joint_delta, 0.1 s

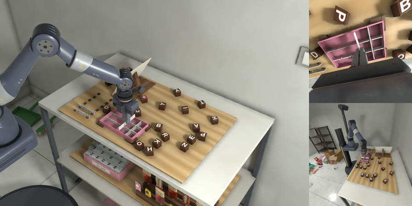R joints 43 51 71 0 57 -43, 452 -361 58, 0 0 -100, 0 -100 0, 1. Torso joints 520. Base. Camera -382 -1138 1085, 62 46 -63, 60 -80 0

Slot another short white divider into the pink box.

R501505502500493499499 B500500500
